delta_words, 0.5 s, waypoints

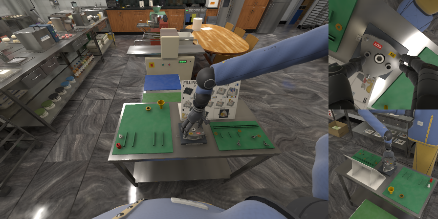R 178 629 422, 0 100 0, -85 0 -53, 95, tips 0 -60 177, 15 57 178, -15 57 179. Base. Camera 722, 0 73 68, 100 0 0

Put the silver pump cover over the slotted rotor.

R down 1 near 1 tipaway 0 open 15t500493499i500508500m500509500 B500500500
